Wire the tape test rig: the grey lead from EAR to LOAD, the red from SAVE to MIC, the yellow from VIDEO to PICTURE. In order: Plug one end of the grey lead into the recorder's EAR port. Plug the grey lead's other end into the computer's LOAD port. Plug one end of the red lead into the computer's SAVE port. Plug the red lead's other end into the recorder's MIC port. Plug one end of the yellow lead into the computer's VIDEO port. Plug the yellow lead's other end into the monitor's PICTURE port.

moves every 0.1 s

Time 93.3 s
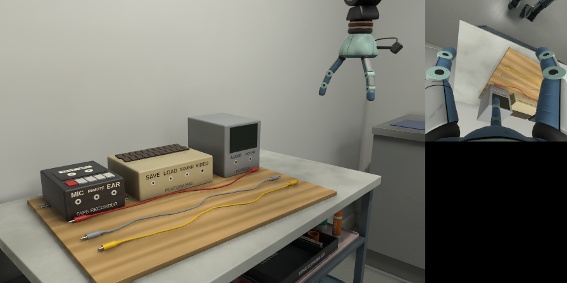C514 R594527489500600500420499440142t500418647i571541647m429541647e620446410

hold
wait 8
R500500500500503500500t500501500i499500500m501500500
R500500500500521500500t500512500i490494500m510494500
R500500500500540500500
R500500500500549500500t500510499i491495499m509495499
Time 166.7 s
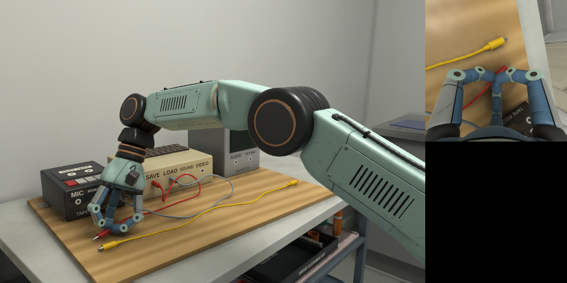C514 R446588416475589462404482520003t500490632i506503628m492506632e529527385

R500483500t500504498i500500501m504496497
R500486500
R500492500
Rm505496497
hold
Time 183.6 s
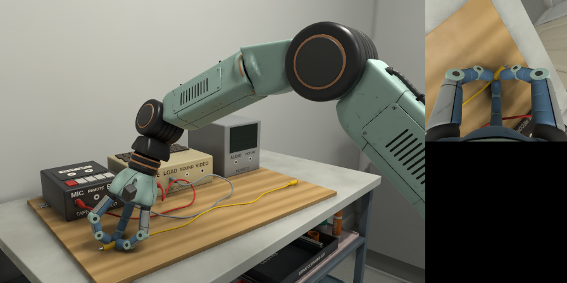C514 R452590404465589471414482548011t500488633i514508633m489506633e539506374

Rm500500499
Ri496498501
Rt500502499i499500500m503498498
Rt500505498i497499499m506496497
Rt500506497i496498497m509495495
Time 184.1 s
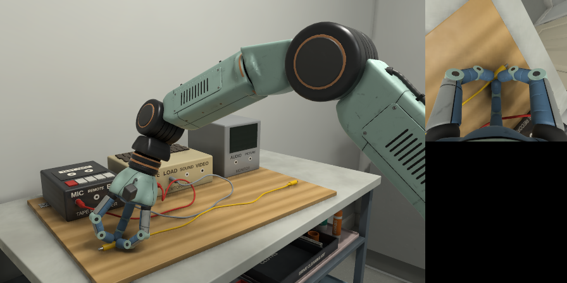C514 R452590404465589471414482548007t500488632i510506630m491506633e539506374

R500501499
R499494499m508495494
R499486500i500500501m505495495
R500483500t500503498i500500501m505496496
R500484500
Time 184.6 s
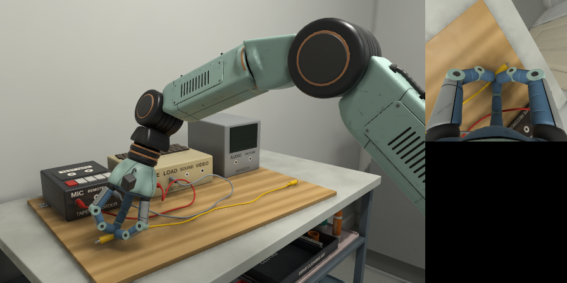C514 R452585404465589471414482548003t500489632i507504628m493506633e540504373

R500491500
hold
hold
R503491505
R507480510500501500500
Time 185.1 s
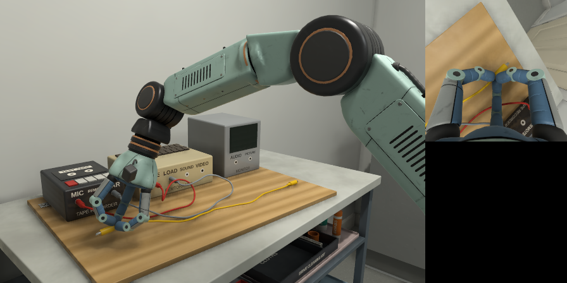C514 R453581405465589471414482548003t500489632i507504629m493506633e541504373

R512472518500503500500
R517470525500507501500
R524478531500515502500
R529490535501522502500
R530496537501526502500
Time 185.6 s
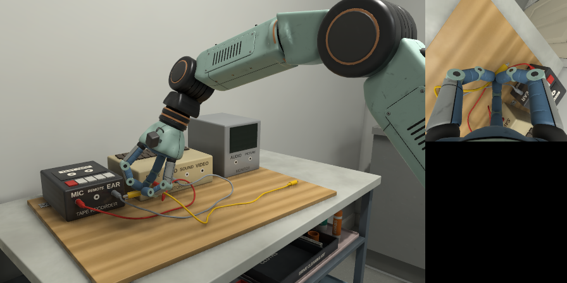C514 R465570421456588482430480569003t500489632i507504629m493506633e550498373

R530499536501527502500t500504498i498499500m506495495
R530500536501527502500
R530499535501527503500t500505497m507494494
R529499535501526503500t500505497i498499499
R530500536501527502500
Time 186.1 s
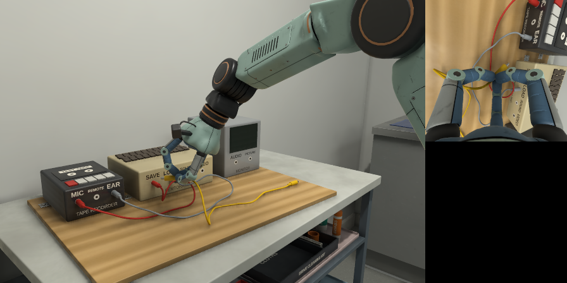C514 R481570441449586507475477594002t500490632i507503629m493506633e561491370

R529500535501527502500
R528500534502526502500
R528499534502526502500
R528499535501526502500
R527500534501525502500
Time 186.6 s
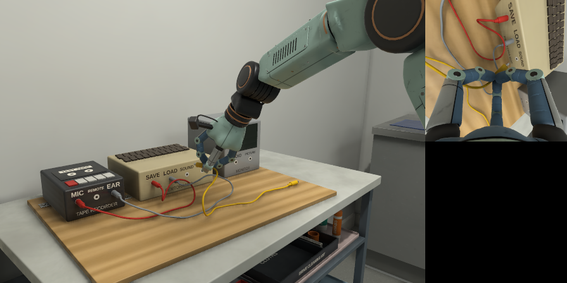C514 R497569461456583533524475594002t500490632i507503629m493506633e565489370

R524501532501524502500
R517507526501518502500
R509514522501512501500
R502518517501507500500i499500500m507494495
R497521513t500504498i500500501m505495496
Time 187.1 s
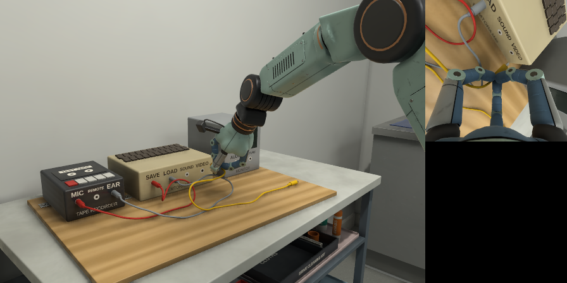C514 R503576474464582544547475585002t500490632i507503629m493506633e564492375

R496520510
R496517507i499500500m506495495
R498509504
hold
hold
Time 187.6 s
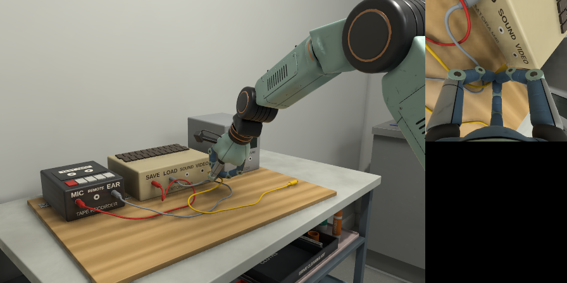C514 R502581477464582544547475585002t500490632i507503629m493506633e562496379

R496499502
R492498505
R492498506
R492497506
R495500504
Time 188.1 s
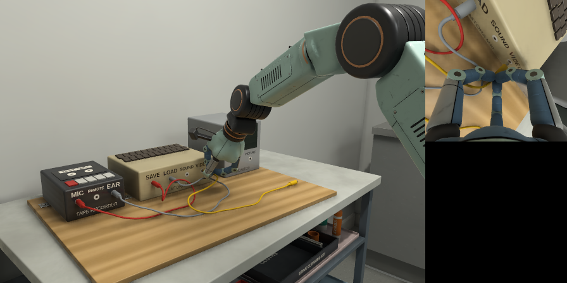C514 R498580480464582544547475585002t500490632i507503629m493506633e560498381

R498503503
R500503503
R500503504
R499502503
R498500503
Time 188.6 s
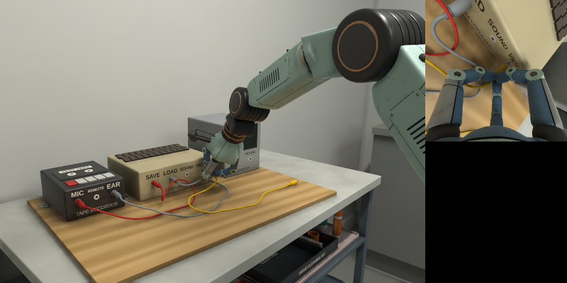C514 R498582481464582544547475585002t500490632i507503629m493506633e559500383

R497499503
Rt500505497i498500499m507494494
R498500502i497499499m508494494
hold
hold
Rt500506496m509493493
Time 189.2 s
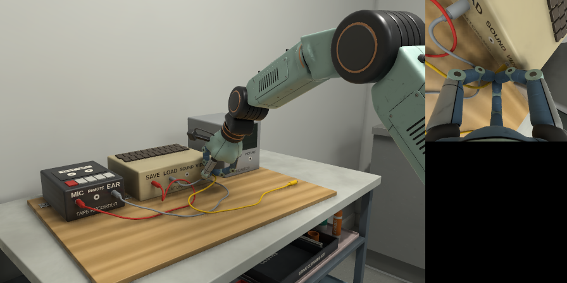C514 R497581482464582544547475585002t500490633i506503629m493506633e559500383

hold
R497500503
R496500504
R495500505
R495500506
R494500507
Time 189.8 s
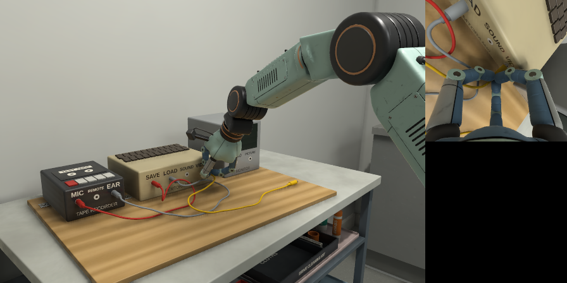C514 R497581482464582544547475585003t500489633i506502629m491505634e558501384

R494500507
R494501507
R496501506
hold
hold
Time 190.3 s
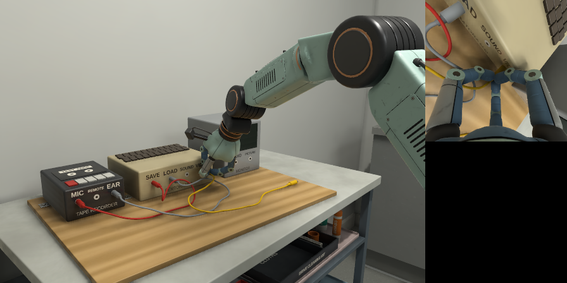C514 R496581483464582544547475585003t500488633i505502629m490505634e558502385

R498501502
R499501500
R501501498
R502500497
R502500498
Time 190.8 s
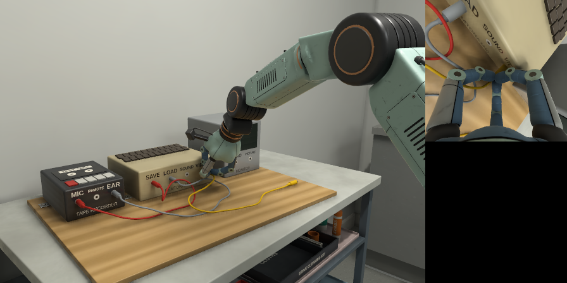C514 R496581483464582544547475585002t500490633i506503629m493506634e558501384

Rm508494494
Ri497499498m509493493
hold
Rm508493493
R500500500t500502498i500501500m504495495
R499500500t500496499i506504502m496500497
Rt500491500i510506503m491503499
Rt500491501i510506503m490504499
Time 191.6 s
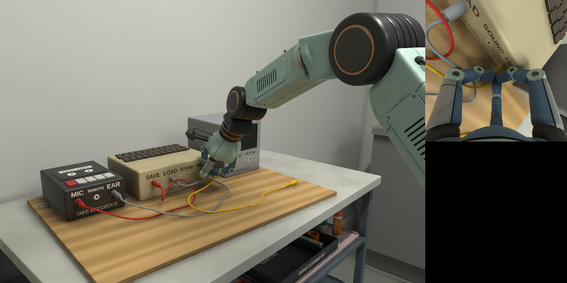C514 R496581482464582544547475585008t500487632i510505630m490506632e558501384

Rt500494501i509506503
R500499501i509505503
R505497495i509505504m499500501
R510494488i509505504
R513488484i505503502
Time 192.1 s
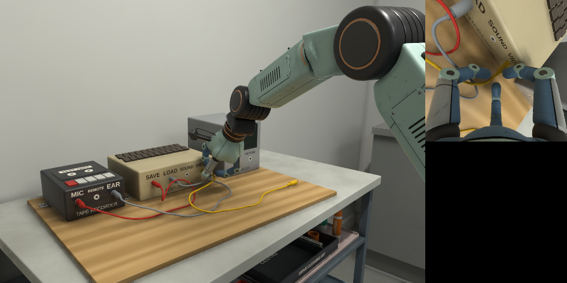C514 R499580480464582545547475584025t500481633i519511633m483510633e560498381

R513481485499502500500i498499500
R516479488499507500500i496498499
R519482492500513500500
R520490497500520500500
R520498502500525500500
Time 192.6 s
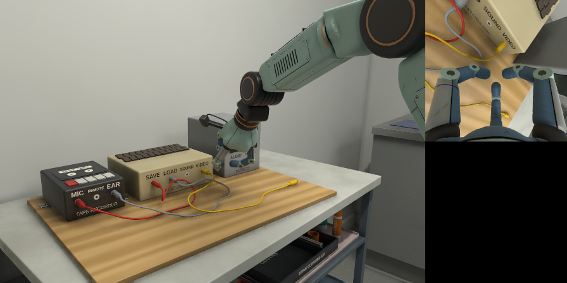C514 R508572474472582550563475574023t500481633i517510633m483509633e565491372

R520502504500528500500
R520502505500528501500
R520502505500528501500
R521502505500529500500
R521502505500529500500
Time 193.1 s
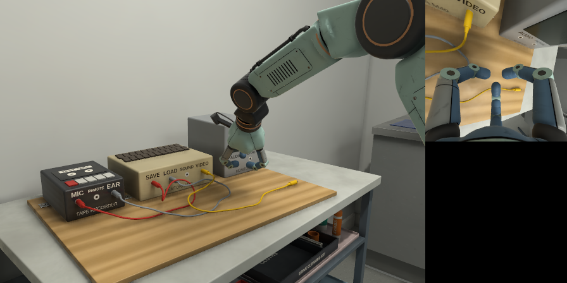C514 R521573477501582557592476532023t500481633i517510633m483509633e563492372

R521502505501528501500
R521502505501528501500
R521502505500528500500
R521502506500528500500
R521503506500528500500
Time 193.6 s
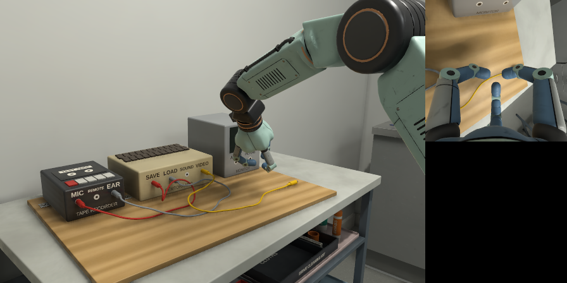C514 R533574480529582549595477481023t500481633i517510633m483509633e559497379

R521503505500527500500
R521505505500525500500
R522512506500518500500
R523520506500510500500
R520520504500504500500
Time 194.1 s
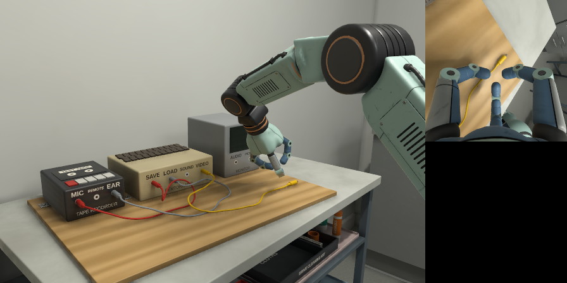C514 R546579482545582535581478447023t500481633i517510633m483509633e557505388

R514516502
R507508502
hold
R500500500
hold
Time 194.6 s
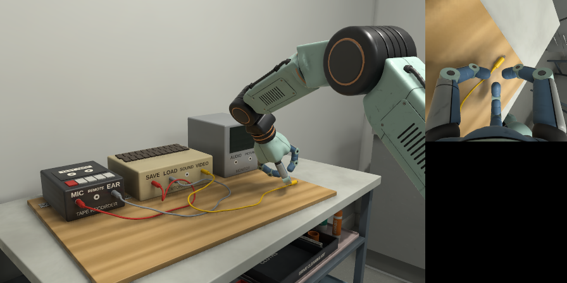C514 R550583483546582534581477446023t500481633i517510633m483509633e558505389

R501501500
R506505504500499500500
R511510508500497500500
R512512509500497500500
R509512507500498500500
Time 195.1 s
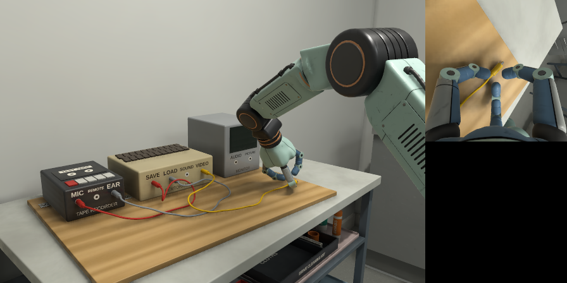C514 R554588486545582536583477449023t500481633i517510633m483509633e559506390

R504511503
R501509501
R500505500
hold
R501504501
Rm497499501
Rt500505500i495497500m502497501
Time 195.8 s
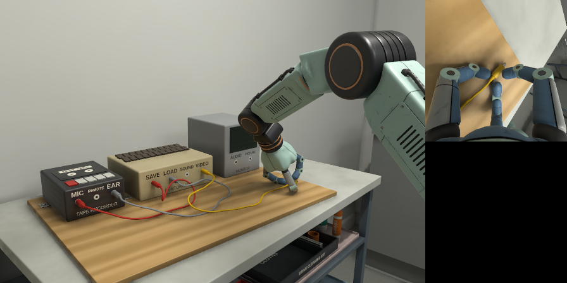C514 R554590486544582535583477449022t500481633i517510633m486510632e559507391

hold
Rt500505500i495497500m502497501
Rt500504500i495497500m503496501
Rt500504500i495497500
Rt500504500i495497499m503496500
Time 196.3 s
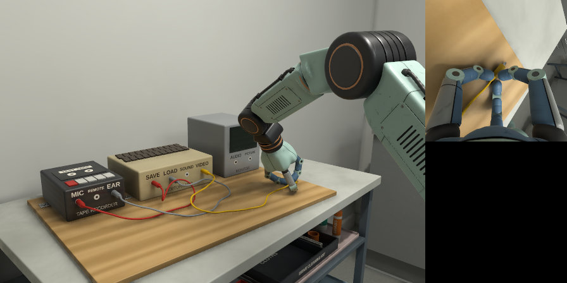C514 R554590486544582535583477449010t500488633i510506633m489508633e559507391

Rt500500499i499499499m504496500
Rt500500499
R501503501t500502499i498499499m501498499
Rt500505498i495498497m502497497
R501501501i494497497m503497496
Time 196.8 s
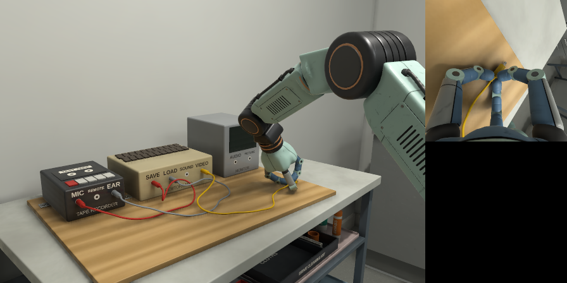C514 R554590487544582536583477449007t500488633i509505632m492506633e559507391

R501495501t500505497
R501487501i497498499m504496496
R500483500t500505497i497498498m505495496
R500484499i498499499m504496497
R500491500
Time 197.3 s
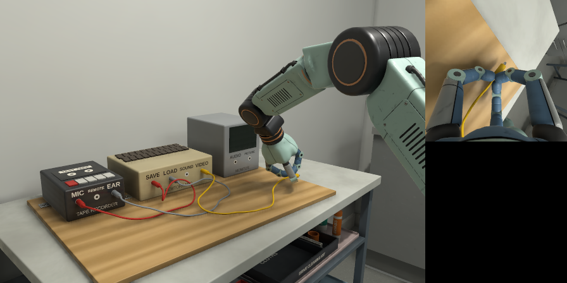C514 R555584487544582536583477449002t500490633i505503630m492506632e560505390

hold
R500500500
hold
R499498501
R495492505
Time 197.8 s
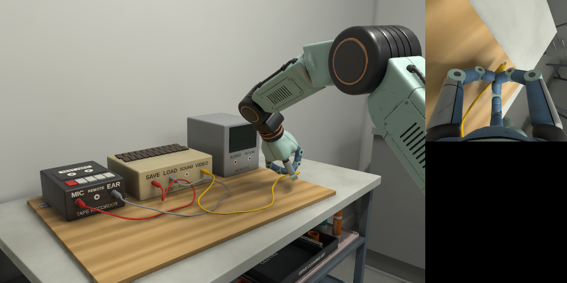C514 R554583487544582536583477449002t500490633i505503630m491506632e560505390

R491486509501498500500
R491487510501491500500
R492491509502483500500
R494496507503478500500
R496499505503475499500
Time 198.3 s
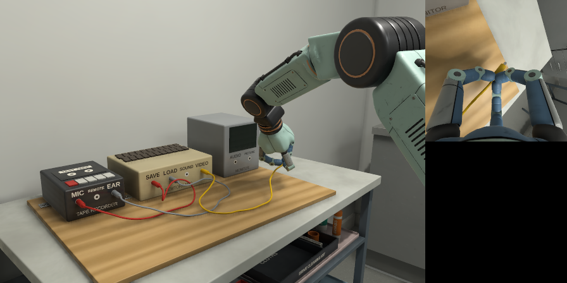C514 R550578492533580549594478472002t500490633i505503630m491506633e562502387

R497500505502475499500t500505497i497498498m506495496
R496500506502474500500m505496496
R497500505503474501500m506495495
R497501505503474500500i496497498m507495495
R497501505502474500500t500506496i495497497
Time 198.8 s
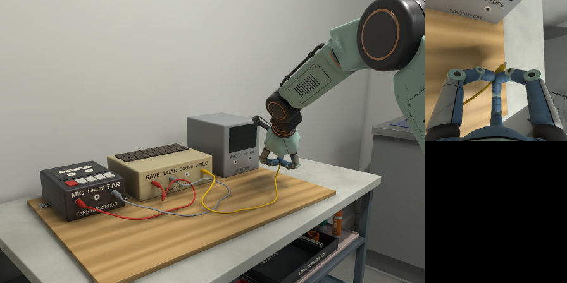C514 R547578495506578563596478519002t500490633i505503630m492506633e567495381

R497501506502474500500
R498500506503476500500i496498498
R499500505502478500500i495497497
R499500506502478499500t500505497i497498499m505496496
R498501506502478499500
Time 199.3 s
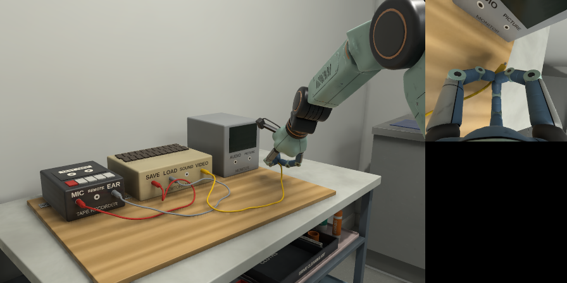C514 R545578499478575562579476557002t500490633i505503631m491506633e572495382

R497501506502477500500
R496501506502477500500m506496496
R494501507502480500500m507495495
R490504511502485500500m506496496
R488506513501491500500
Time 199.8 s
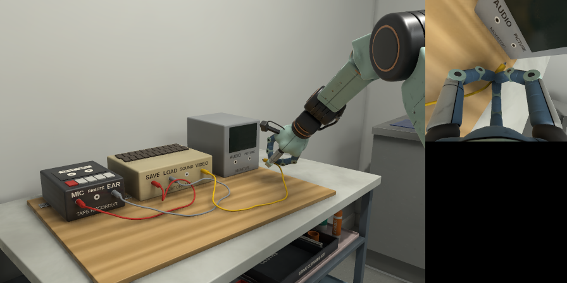C514 R541580503458573554555473579002t500490633i505503631m491506633e576499389

R487507513
R490506509
R495503504
hold
hold
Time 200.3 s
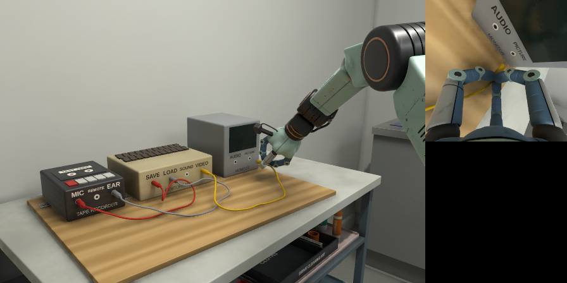C514 R537581506457573553553473580002t500490633i505503631m491506633e574504394

R497498504
R493497507
R491497508
R491497508
R494500507
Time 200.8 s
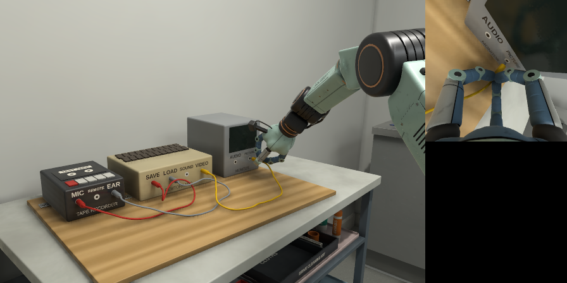C514 R534580510457573553553473580002t500490633i505503631m491506633e573506396

R498502505501500501500
R500503503
R500503503
R499502503
R498501503
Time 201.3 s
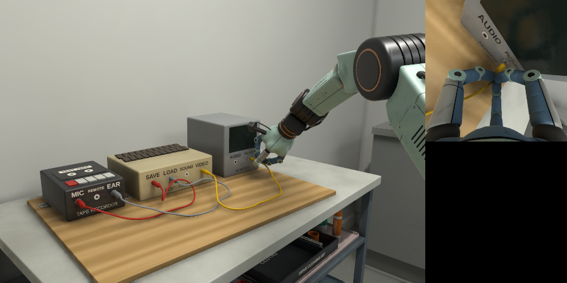C514 R533581512457573553554473580002t500490633i505503631m491506633e573508398

R497499503i496498498m507495495
R496498503t500506496i496497497m507495494
Rt500507496i495497497m508494494
R497499502
hold
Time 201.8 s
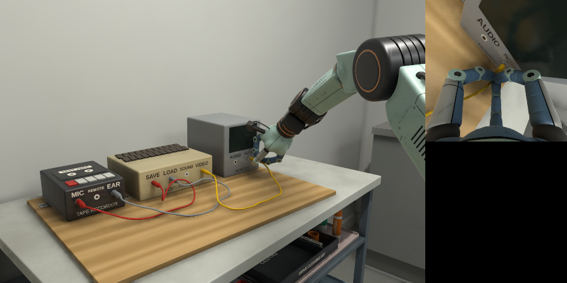C514 R533581512457573553553473580001t500489633i504502631m491505633e573508398

hold
R498501504
R497501505
R496501506
R495501507
